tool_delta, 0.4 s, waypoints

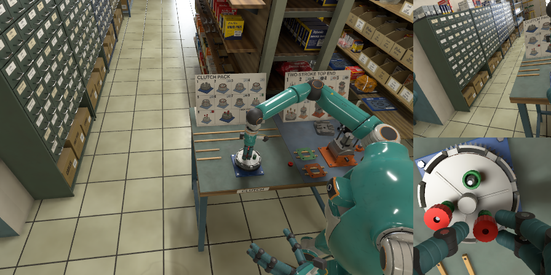R 224 903 824, -1 100 2, -11 2 -99, 26, tips 0 -22 145, 12 21 146, -12 21 146. L 202 674 291, -55 7 83, 79 36 50, 126, tips 0 75 145, 12 -74 147, -12 -74 147. Base. Camera 1011, 3 70 72, 100 -4 0

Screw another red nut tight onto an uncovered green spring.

R499501500500501398499t500501500i500500500m500500500 L500500500 B500500500
